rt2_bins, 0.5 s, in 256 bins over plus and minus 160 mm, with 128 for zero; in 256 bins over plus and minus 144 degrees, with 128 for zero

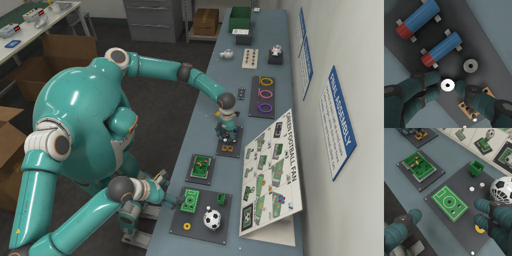R 408 -215 153, 41 50 -77, 77 -64 -1, 68, tips 0 -43 146, 12 42 146, -12 42 146. L 540 175 24, 1 0 -100, 77 -64 1, 18, tips 0 17 144, 12 -18 146, -12 -18 146. Base. Camera 618 -634 936, -20 67 -72, 97 23 -6

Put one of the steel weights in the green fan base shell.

0 128 128 128 128 128 128 117 128 128 128 128 128 128 128 128 128 128 128 125 128 128 128 210 128 134 131 128 123 130 128 123 130 128 128 128
